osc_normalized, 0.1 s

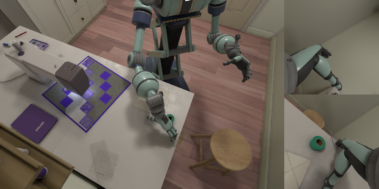R 699 -323 13, 4 -27 -96, 78 62 -14, 96, tips 15 -37 106, 21 131 106, 4 130 108, -12 130 105. L 566 98 215, 49 -86 13, -87 -50 -2, 96, tips 15 12 123, 21 -106 124, 4 -106 125, -13 -107 122. Camera 867 -471 794, -45 12 -89, 26 96 0

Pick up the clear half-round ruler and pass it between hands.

[-0.011, 0.003, 0.000, 0.013, 0.008, 0.067, -1.00, 0.000, 0.000, 0.000, 0.000, 0.000, 0.000, 0.000, 0.000, 0.000, 0.000, 0.000, 0.000, 0.000, 0.000, 0.000, 0.000, 0.000, 0.000, -1.00, 0.000, 0.000, 0.000, 0.000, 0.000, 0.000, 0.000, 0.000, 0.000, 0.000, 0.000, 0.000]
